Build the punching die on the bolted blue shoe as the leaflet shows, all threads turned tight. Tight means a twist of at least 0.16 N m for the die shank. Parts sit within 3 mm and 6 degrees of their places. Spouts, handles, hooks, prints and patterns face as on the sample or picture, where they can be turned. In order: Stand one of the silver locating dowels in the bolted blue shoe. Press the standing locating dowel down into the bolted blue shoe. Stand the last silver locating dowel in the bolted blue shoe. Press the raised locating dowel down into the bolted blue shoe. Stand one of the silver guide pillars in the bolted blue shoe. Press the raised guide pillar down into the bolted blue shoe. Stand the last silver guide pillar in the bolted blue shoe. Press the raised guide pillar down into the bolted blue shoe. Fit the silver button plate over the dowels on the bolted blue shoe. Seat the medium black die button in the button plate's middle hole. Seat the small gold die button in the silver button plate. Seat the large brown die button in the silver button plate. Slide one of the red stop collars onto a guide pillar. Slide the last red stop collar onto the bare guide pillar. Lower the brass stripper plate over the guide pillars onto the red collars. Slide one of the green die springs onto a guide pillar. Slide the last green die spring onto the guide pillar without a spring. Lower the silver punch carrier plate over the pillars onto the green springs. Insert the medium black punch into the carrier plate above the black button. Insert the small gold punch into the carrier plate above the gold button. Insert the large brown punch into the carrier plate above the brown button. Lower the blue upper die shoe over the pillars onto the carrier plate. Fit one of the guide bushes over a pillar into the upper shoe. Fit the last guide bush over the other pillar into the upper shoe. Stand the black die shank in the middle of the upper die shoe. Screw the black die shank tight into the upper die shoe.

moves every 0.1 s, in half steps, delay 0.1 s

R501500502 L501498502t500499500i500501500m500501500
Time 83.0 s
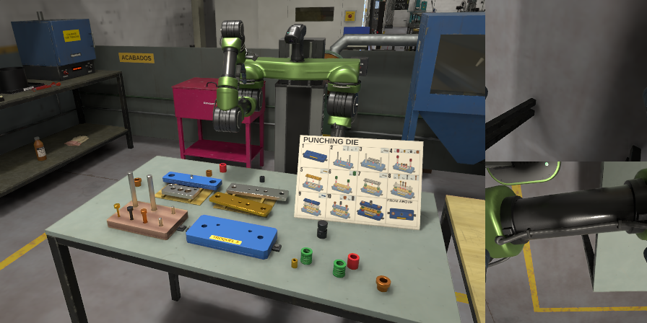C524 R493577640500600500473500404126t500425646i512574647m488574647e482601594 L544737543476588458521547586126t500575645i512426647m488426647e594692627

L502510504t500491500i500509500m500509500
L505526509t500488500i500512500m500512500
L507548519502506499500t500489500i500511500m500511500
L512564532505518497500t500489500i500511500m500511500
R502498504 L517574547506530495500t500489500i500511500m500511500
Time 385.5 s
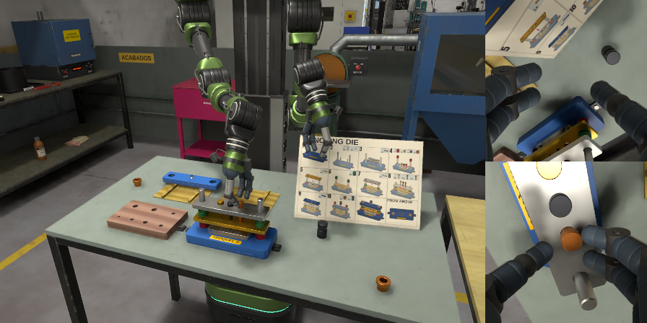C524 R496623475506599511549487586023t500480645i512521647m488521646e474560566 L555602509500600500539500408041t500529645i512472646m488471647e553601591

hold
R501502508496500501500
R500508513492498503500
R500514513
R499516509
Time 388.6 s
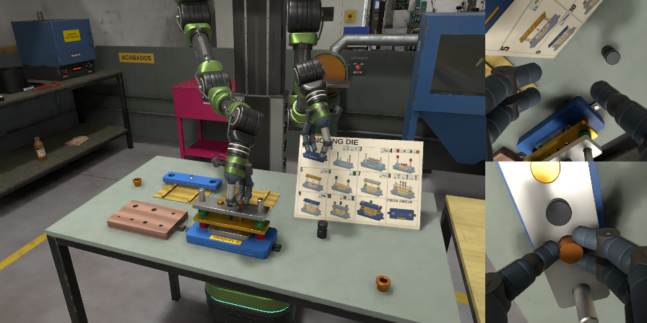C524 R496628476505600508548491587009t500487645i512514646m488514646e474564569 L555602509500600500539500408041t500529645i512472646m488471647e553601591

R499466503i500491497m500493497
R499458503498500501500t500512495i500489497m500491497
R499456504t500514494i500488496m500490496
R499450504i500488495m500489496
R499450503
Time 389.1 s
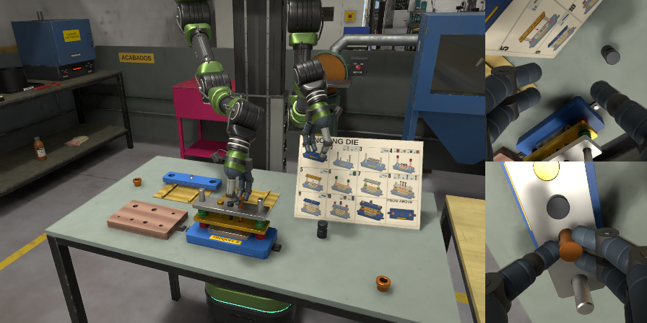C524 R496623476504600508548491587009t500487645i512513647m488513646e474564569 L555602508500600500539500408041t500529645i512472646m488471647e553601591

R499452503
R499456503
R497458503
R497458503
R498462505
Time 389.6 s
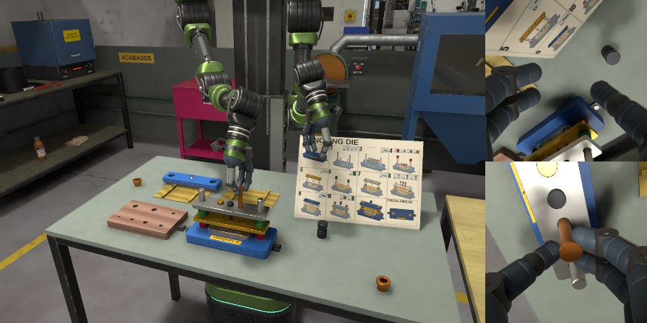C524 R497615476504600507548492587008t500488645i512513647m488513646e474564569 L555602508500600500539500408041t500529645i512472646m488471647e553601591

R498466505
R498472505501502502500
R498482505
R498490505
hold
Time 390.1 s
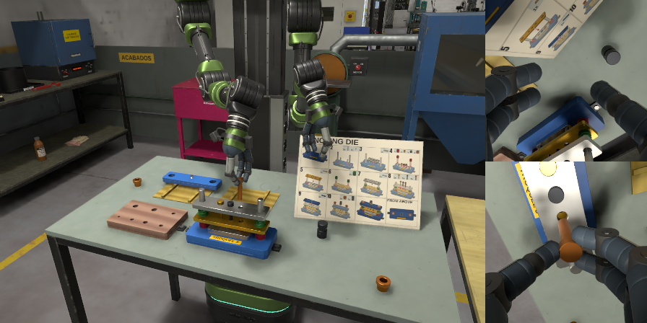C524 R496608476504600507549492587008t500488645i512513647m488513646e475563568 L555602509500600500539500408041t500529645i512472646m488471647e553601591

hold
hold
hold
R499516503501500497500
R498530501
R498538501502500495500
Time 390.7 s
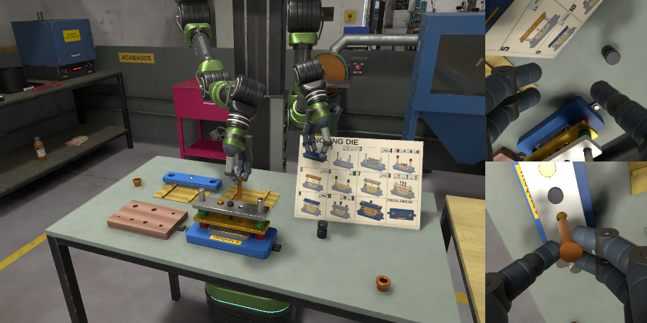C524 R496608476504600508549492587008t500488645i512513647m488513646e475563568 L555602509500600500539500408041t500529645i512472646m488471647e553601591

R498534501502500495500
R496526501
R499520503
R499518503
R499516504
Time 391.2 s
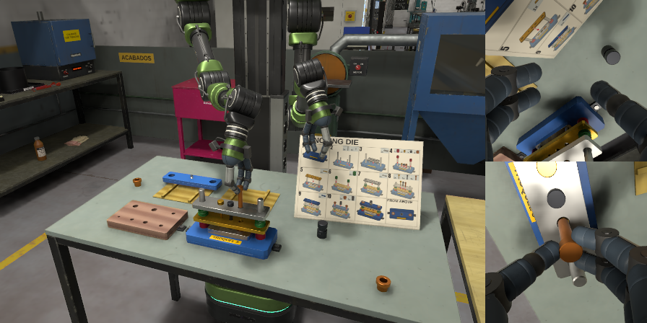C524 R496615475506599509549489587008t500488645i512513647m488513646e474563568 L555602509500600500539500408041t500529645i512472646m488471647e553601591

R498510505
R498506505
hold
hold
hold
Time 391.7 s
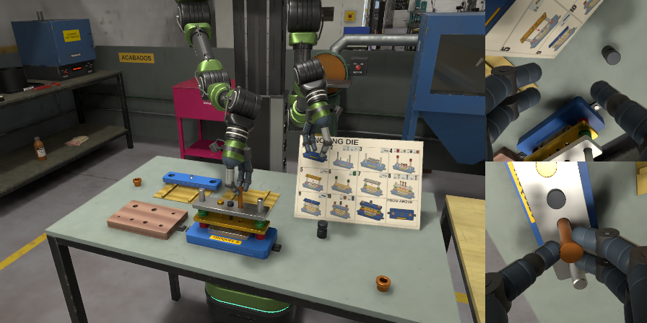C524 R496616475506599509549489587008t500488645i512513647m488513646e474563568 L555602509500600500539500408041t500529645i512472646m488471647e553601591

hold
Rt500510496i500490496m500492496
Rt500503499i500497499m500497499
Rt500499500i500501500m500501500
Rt500498500i500502500m500502500
Rt500497500i500503500m500503500
Rt500497500i500504500m500503500
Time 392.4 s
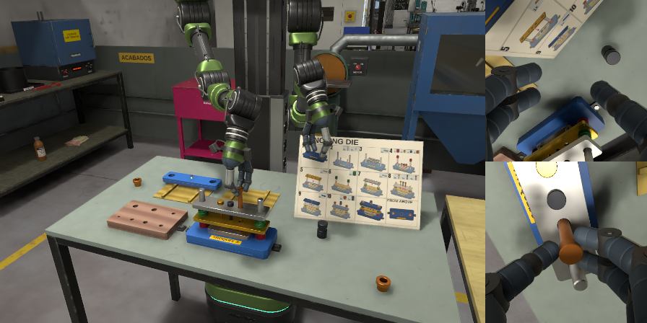C524 R496617476506599509549489587013t500486645i512515647m488515646e474563568 L555602509500600500539500408041t500529645i512472646m488471647e553601591

Rt500497500i500503500m500503500
hold
Rt500498500m500501500
Rt500498500
hold
R499490503
R499482503502500499500
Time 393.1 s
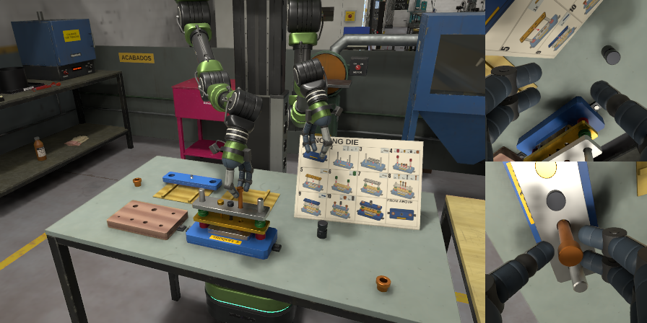C524 R496617476506599509549489587020t500481645i512519647m488518646e474563568 L555602509500600500539500408041t500529645i512472646m488471647e553601591

R499476503
R499474503
R497480503503500501500
hold
hold
